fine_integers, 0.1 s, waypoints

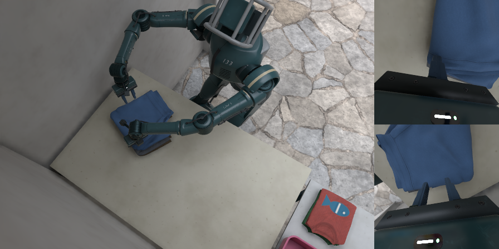R 557 -159 143, 4 20 -98, 100 5 5, 40. L 647 38 73, 15 -14 -98, -99 -7 -14, 0. Base. Camera 650 626 1498, -18 -34 -92, -84 54 -4
55673,-15939,14302,-20816,-21908,-2685,4047,64711,3754,7327,22741,-21386,3253,0,0,0,0

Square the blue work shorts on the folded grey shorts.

55734,-15925,14316,-20821,-21829,-2648,4047,64674,3720,6464,22728,-21362,3326,0,-3,24,6
